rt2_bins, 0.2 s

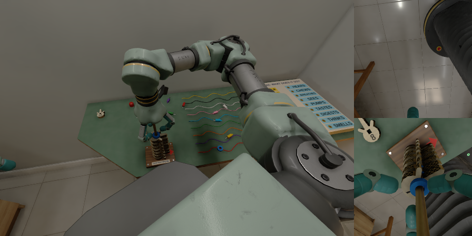R 369 -139 181, 0 0 -100, -100 -1 0, 37, tips 0 -27 132, 23 13 133, -23 13 132. L 348 241 339, 0 0 -100, 0 -100 0, 142, tips 0 82 147, 71 -41 147, -71 -41 147. Base. Head -34 50. Camera 89 -43 597, 53 -36 -77, -56 -83 0

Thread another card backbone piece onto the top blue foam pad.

0 145 127 151 129 130 144 189 128 128 128 128 128 128 128 128 128 128 128 128 128 128 128 0 128 128 128 128 128 128 128 128 128 128 128 128 128 128
